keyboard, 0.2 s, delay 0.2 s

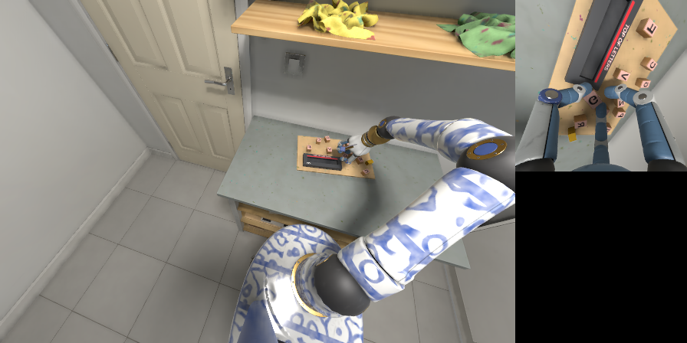R 394 642 503, -16 94 31, 20 -28 94, 25, tips 0 -24 146, 12 7 144, -20 11 147. Base. Camera 722, 0 85 53, 100 0 0

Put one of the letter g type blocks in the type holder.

> a11 f9 s3 i3 q8 l1 x15
